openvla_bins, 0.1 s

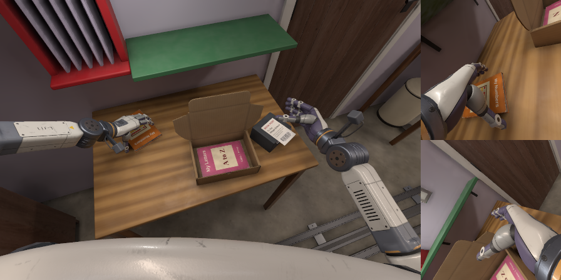R 239 -98 647, -84 -37 39, 54 -54 64, 96, tips 15 -12 123, 21 106 124, 4 106 125, -13 107 122, -28 104 102. L -282 -12 811, 9 42 90, -56 77 -30, 96, tips 15 26 115, 21 -119 116, 4 -120 117, -12 -120 113, -28 -117 93. Base. Head 3 57. Camera 731, 0 -55 -84

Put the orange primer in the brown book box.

128 128 128 128 128 128 255 128 128 128 128 128 128 128 128 128 128 128 128 128 128 128 121 120 139 122 132 141 255 128 128 128 128 128 128 128 128 128 128 128 128 128 128 128 128 128 128 128 128
